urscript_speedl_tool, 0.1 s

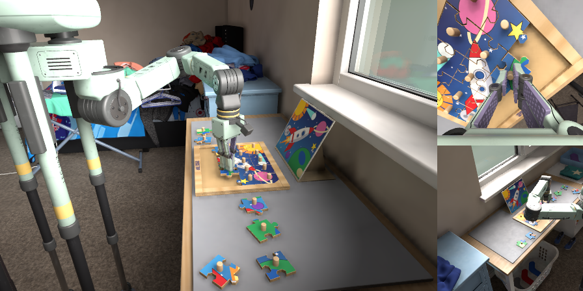R 20 400 770, 0 100 0, -72 0 -69, 9. Base. Camera 452, -1 41 91, 100 3 0

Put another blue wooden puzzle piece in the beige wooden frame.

speedl(in_tool([0.000, -0.001, 0.016, 0.00, 0.00, 0.00]), a=5)
rq_move(241)
set_base([0.000, 0.000, 0.00])
